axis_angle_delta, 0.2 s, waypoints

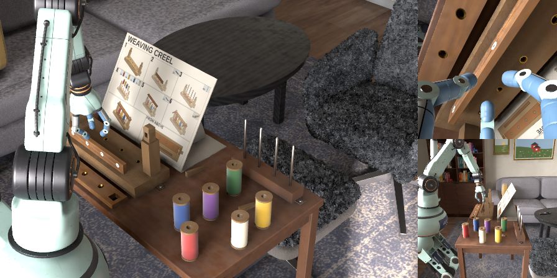R 310 353 123, 13 0 -99, 99 4 13, 37, tips 0 -23 147, 25 14 147, -24 14 147. Base. Camera -518 -1058 1229, 55 60 -58, 74 -68 0

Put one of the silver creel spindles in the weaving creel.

position: 0.8 -0.8 4.9; rotation: -0.17 0.14 0.97 4.7; gripper: 2.2; thumb: 0.0 0.4 -0.2; index: -0.7 -0.4 -0.2; middle: 0.7 -0.4 -0.2
base: 0.0 0.0 0.0
